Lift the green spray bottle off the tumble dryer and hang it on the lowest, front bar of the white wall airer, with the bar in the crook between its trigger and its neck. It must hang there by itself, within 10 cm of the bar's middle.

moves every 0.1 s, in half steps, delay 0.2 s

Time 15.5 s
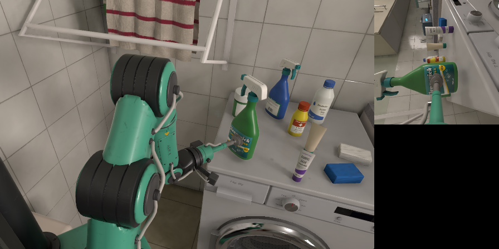C535 R545624406579508561493600496000e486544341

R454496483504462502500e517490466
R450498485504462499500
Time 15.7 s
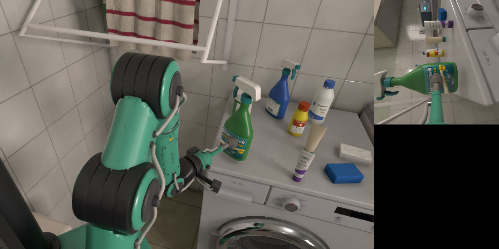C535 R540623404569508572493600496000e487542337

R450498488504464499500
R448496492504464502500
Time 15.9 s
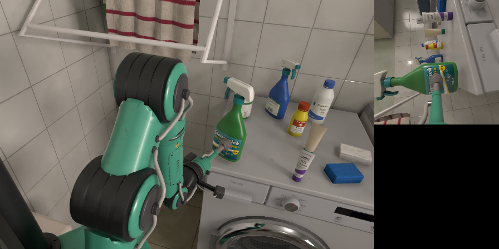C535 R534624401558507581493600496000e489541334

R445496495504464502500
R442496500504462502500
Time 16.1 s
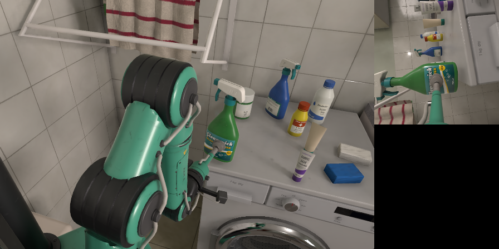C535 R528624400546506588493600496000e492541332

R441498506504462502500
R440496511504462502500
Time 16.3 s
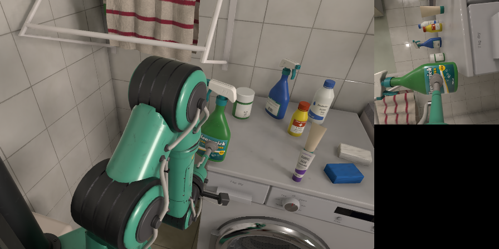C535 R522623399534506594493600496000e495541329

R438496515504462502500
R435496521504462502500
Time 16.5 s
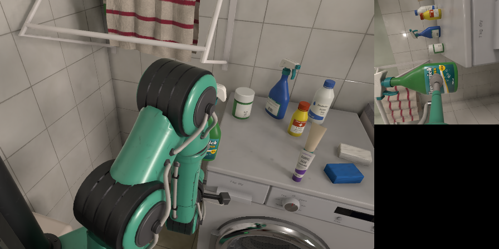C535 R515623399519505598492600496000e498541328

R434496526505464503500
R433496535504464505500
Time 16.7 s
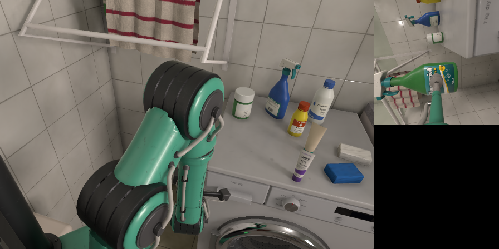C535 R508623400505504600492600496000e500541327

R430498540504462505500
R429496543504462505500
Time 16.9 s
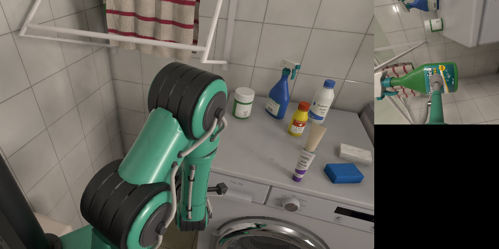C535 R501623403491503600491600496000e501542328

R430496547504464505500
R430496550504464505500
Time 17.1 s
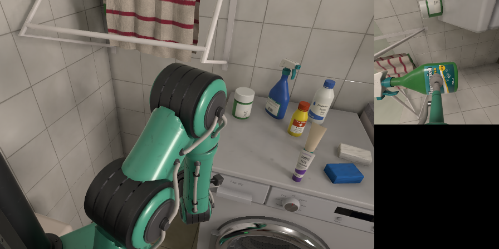C535 R493623408476502597490599496000e501543330

R430496550502464506500
R431496549502464506500
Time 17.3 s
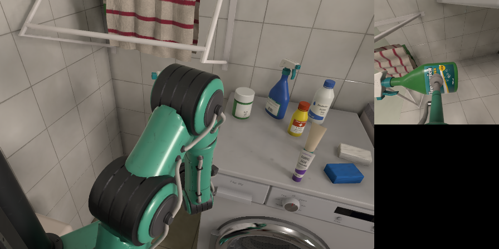C535 R485623413463500593489599495000e500545334

R430494547502464506500
R433494547501464507500
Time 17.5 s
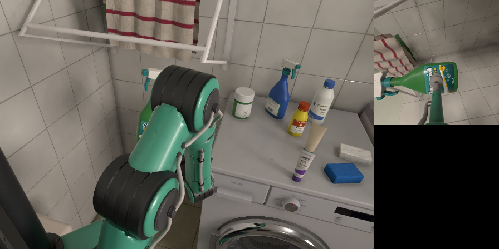C535 R477622418450499587487599494000e500547337

R433494545501464507500
R433494545501466507500
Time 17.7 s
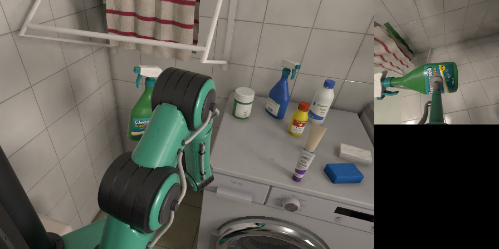C535 R470622423438498579486599492000e499550342

R432492546501466507500
R432492546502466506500
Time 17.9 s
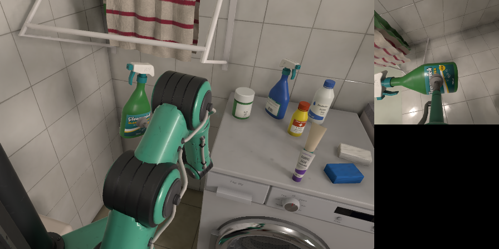C535 R463622428427496569485598489000e498553346

R432492546501466504500
R433492547499466506500
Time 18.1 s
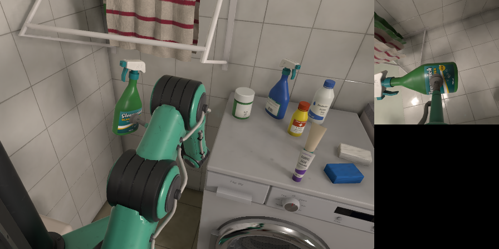C535 R455622433419495558484598487000e496557351

R435492546499466506500
R441494538499472506500
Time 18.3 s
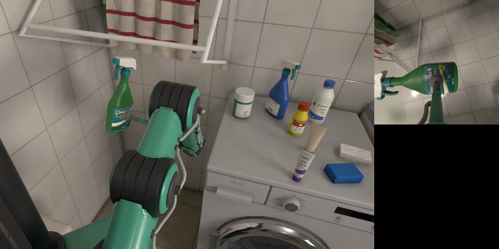C535 R448621438412494546485598484000e494563356

R452492533501478504500
R461492525501484504500
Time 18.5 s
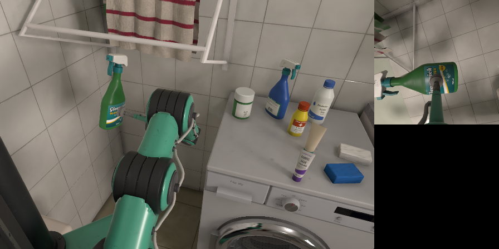C535 R441621442406493534486597481000e492570362

R471494518500488503500
R483494508
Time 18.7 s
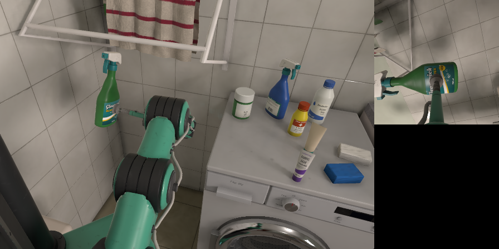C535 R437621446404492526486597480000e489576365

Re500524497
R497496500501500502500
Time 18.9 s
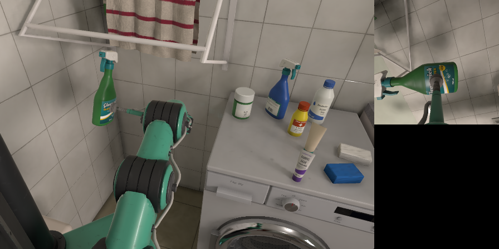C535 R434621447403491522487597479000e488580367

hold
hold
